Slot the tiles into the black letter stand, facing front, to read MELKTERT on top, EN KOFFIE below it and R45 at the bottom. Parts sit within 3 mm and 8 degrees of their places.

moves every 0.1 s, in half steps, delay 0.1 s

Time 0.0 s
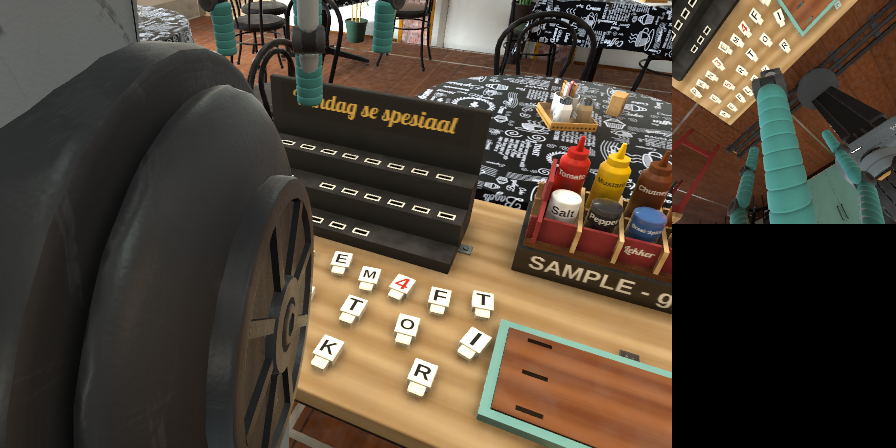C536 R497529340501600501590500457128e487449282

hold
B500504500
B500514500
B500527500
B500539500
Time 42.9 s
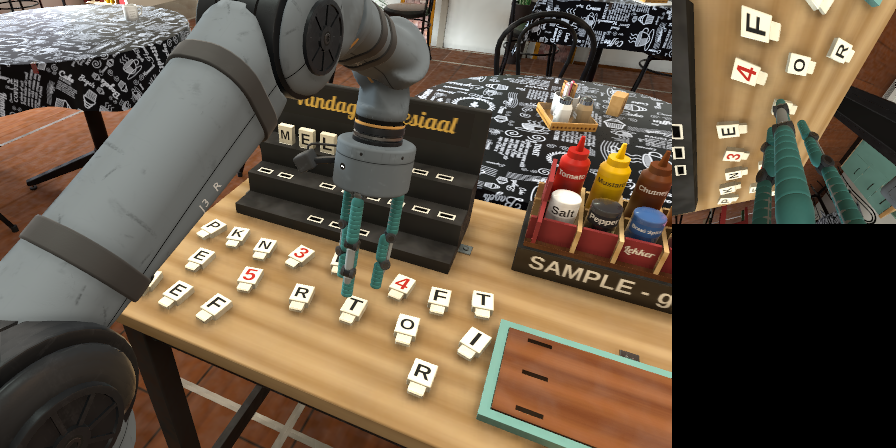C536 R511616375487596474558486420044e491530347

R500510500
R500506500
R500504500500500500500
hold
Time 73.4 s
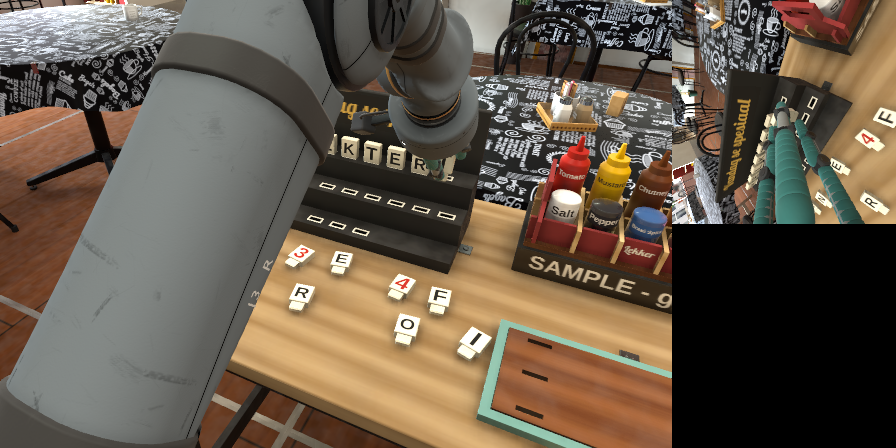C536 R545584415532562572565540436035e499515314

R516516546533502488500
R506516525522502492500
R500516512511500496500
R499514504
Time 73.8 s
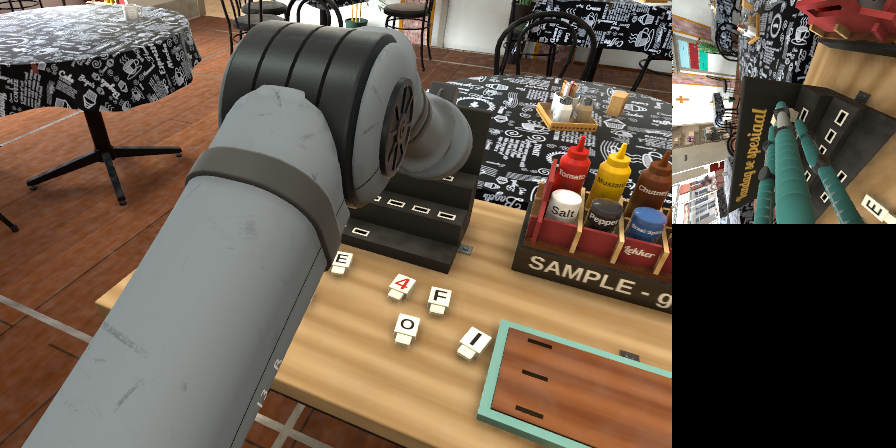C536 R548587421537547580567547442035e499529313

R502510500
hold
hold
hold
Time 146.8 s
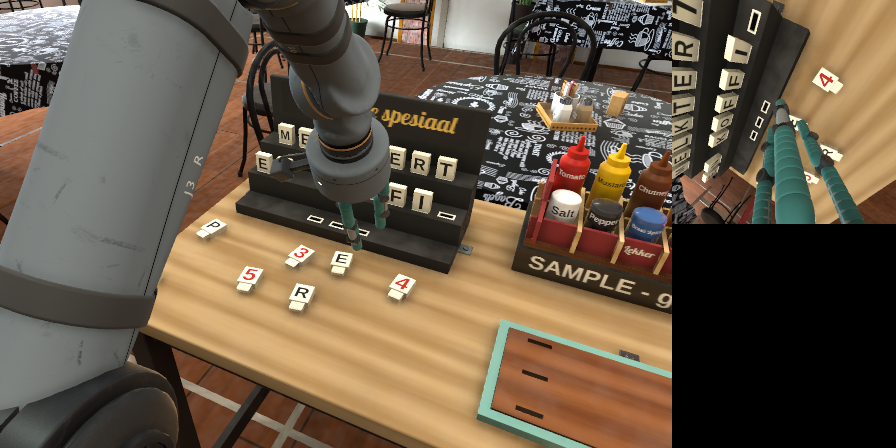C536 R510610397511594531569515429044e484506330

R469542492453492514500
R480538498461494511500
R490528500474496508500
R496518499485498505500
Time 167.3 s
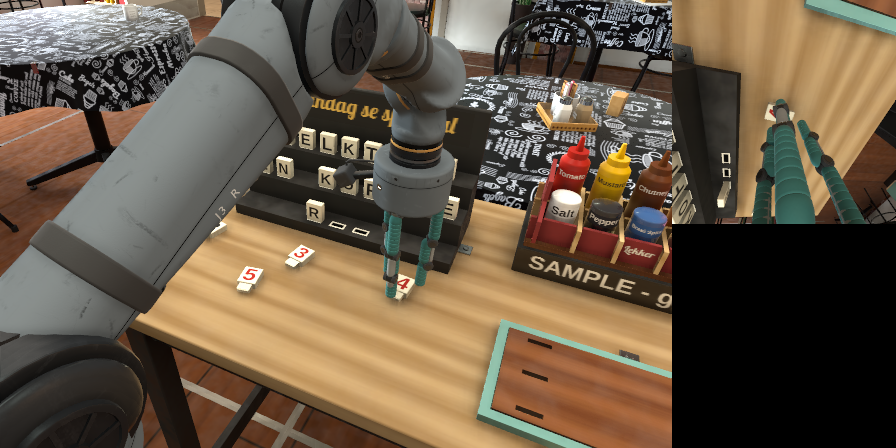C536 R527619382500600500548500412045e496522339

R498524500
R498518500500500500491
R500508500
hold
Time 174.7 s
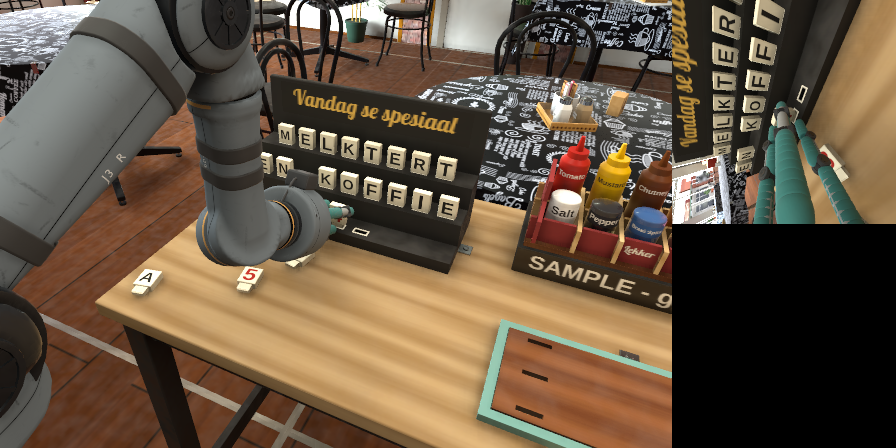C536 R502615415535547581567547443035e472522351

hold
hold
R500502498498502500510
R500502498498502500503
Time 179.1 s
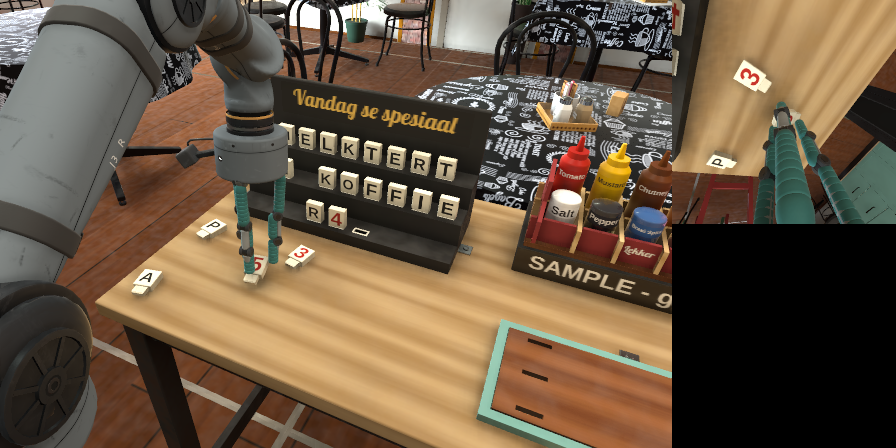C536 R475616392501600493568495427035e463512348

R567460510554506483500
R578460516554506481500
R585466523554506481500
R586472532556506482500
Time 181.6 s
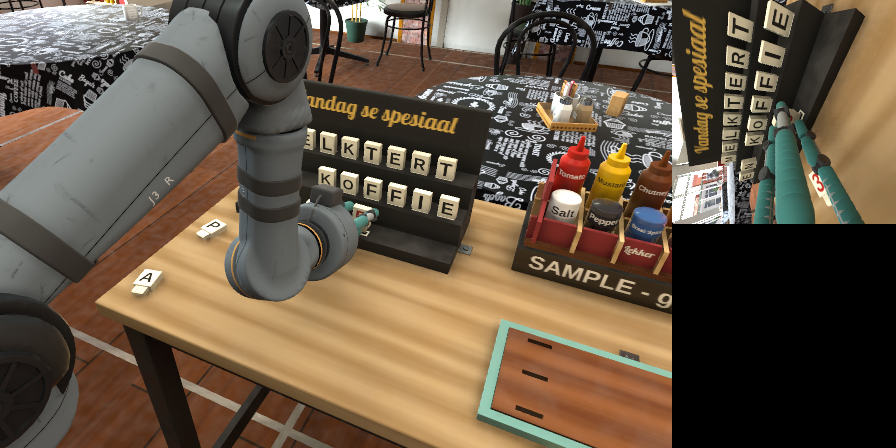C536 R512613411538538585569549447035e483528349

hold
hold
hold
R500500500487500506500
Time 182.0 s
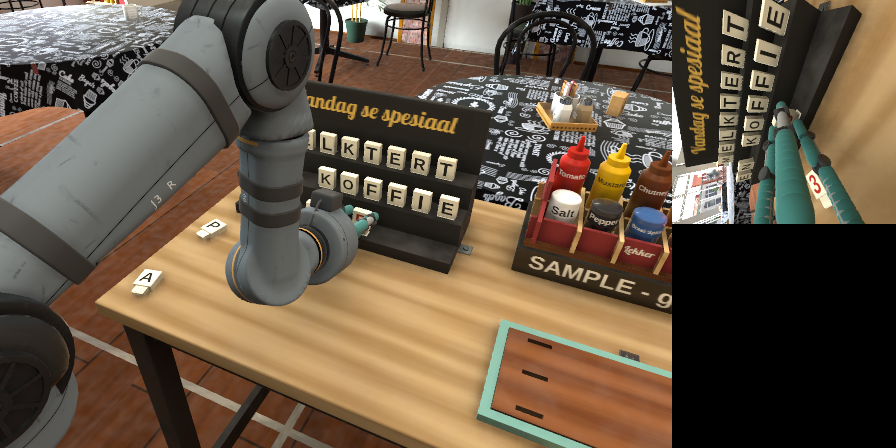C536 R512614411538538585569549447035e483528349

R500500498476500512500
R499506496480498509500
R499514496
hold
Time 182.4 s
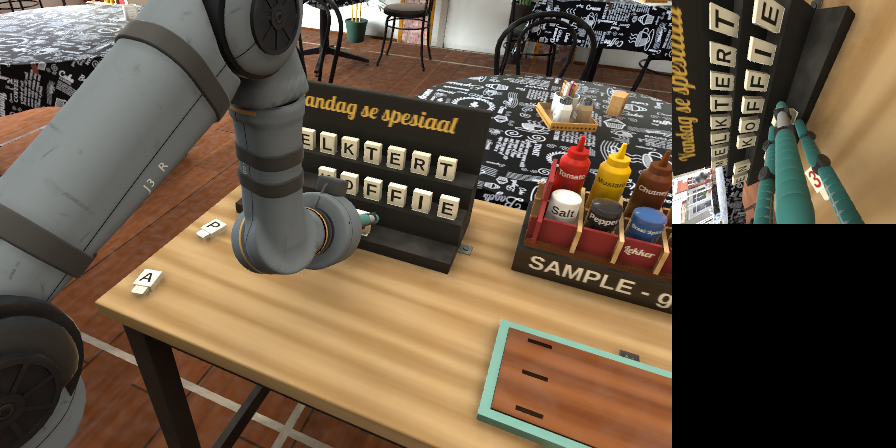C536 R512616411535549580567546442035e482521347

R500504500
hold
hold
R500504500498500502510
R500504500498500502504
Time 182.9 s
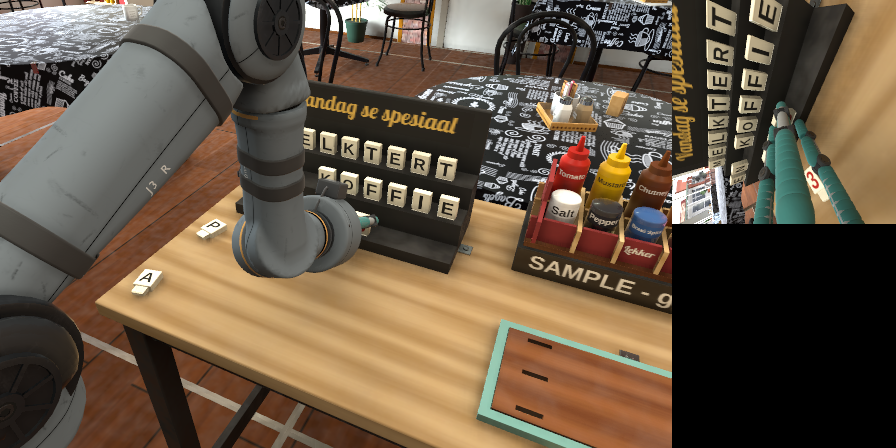C536 R512616411535549580567546442035e482521347

R499502496
R496494491498500502500
R489482480493500503505
R481470470489500504500
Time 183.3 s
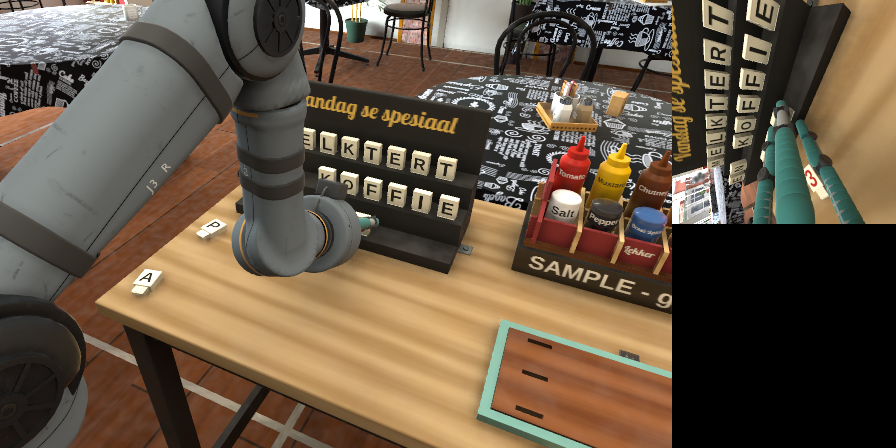C536 R511615409534551579567546441040e481518345

R468458464485500505500
R452444459478500508500
R438434458476500510540
R428426461474500510540
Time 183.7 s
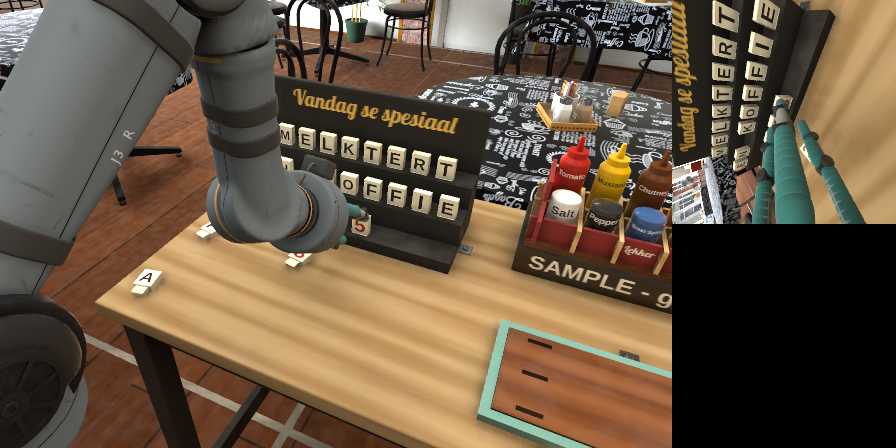C536 R503605401532563571565541435045e469500333

R427428465474500510540
R430436471474500510535
R437444479478498508500
R444452482480498509500
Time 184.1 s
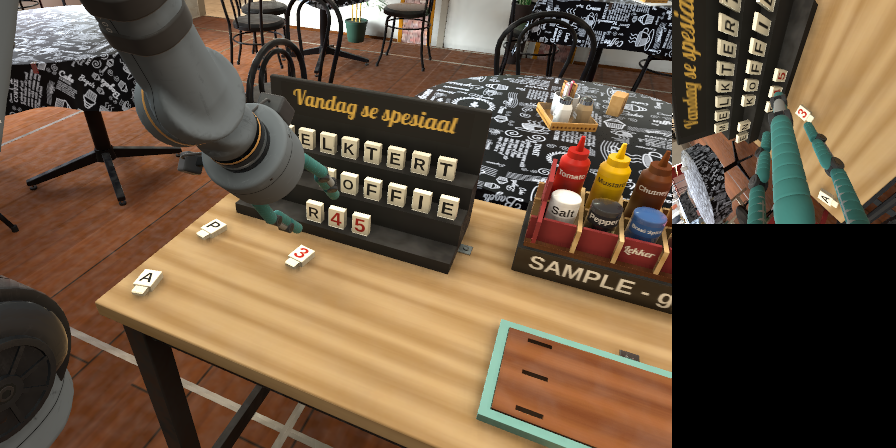C536 R488590394527577558562533429077e451488315

R456460486484500507500
R465468490487500504500
R475478491491500503500
R485486495494502501500
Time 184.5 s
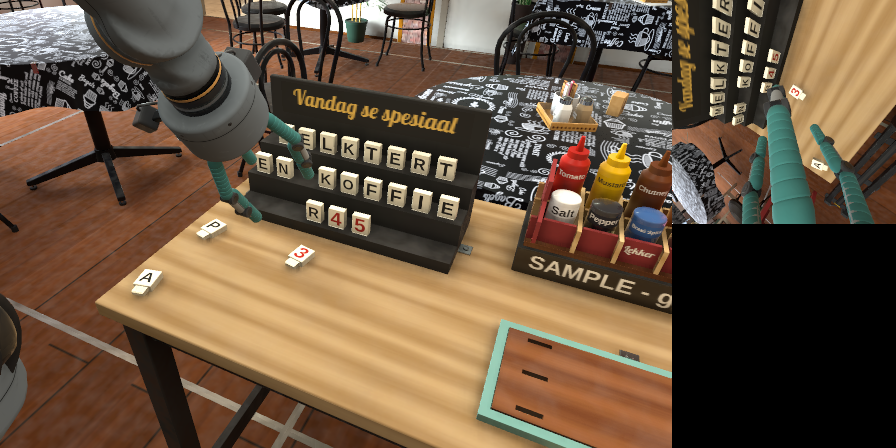C536 R479582390523584550561528426090e441486310

R492492497496502501500
hold
hold
hold
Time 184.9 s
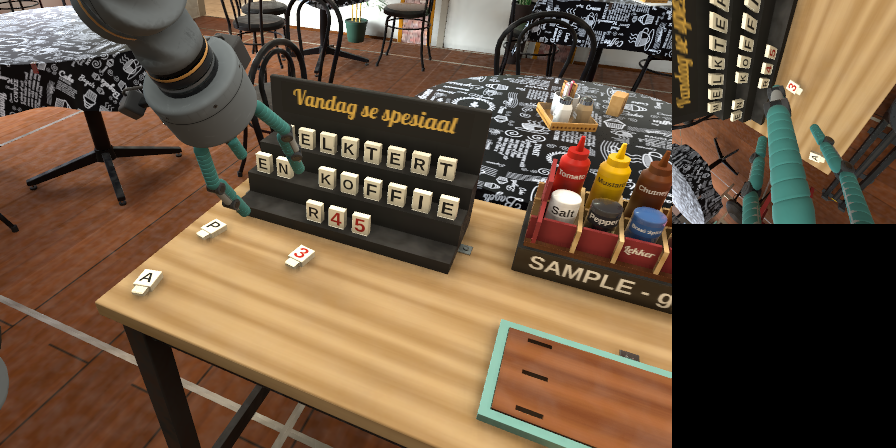C536 R477581390523585548560526425090e440486310

hold
hold
hold
hold
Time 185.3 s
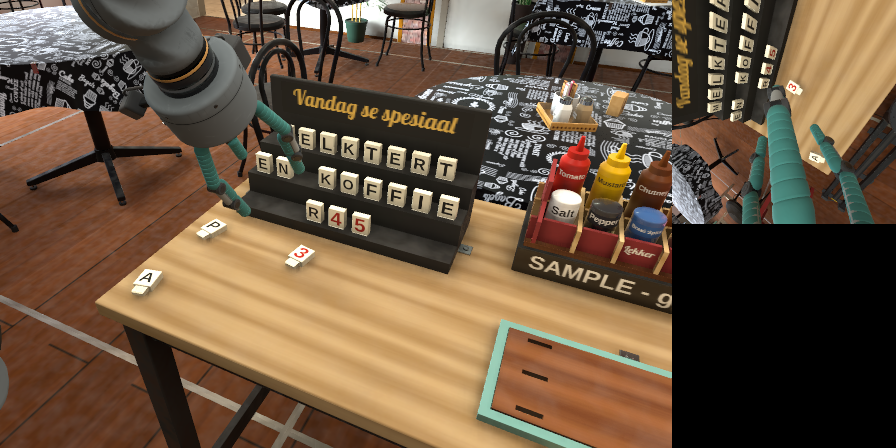C536 R477581390523585548560526425090e440486310

hold
hold
hold
hold
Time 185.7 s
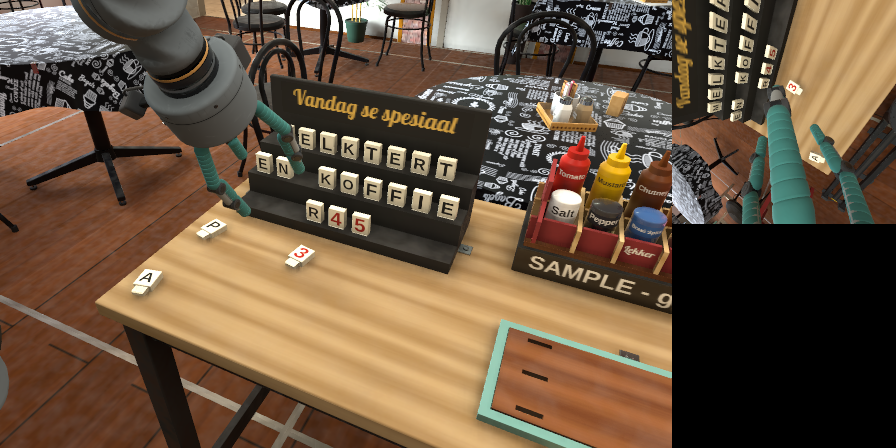C536 R477581390523585548560526425090e440486310

done
